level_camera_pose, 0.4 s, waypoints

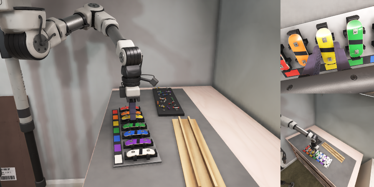R -36 330 737, 0 100 0, 14 0 -99, 27. Base. Camera 375, -1 31 95, 100 2 0
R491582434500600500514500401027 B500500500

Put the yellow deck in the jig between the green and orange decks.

R491585434500600500514500401022
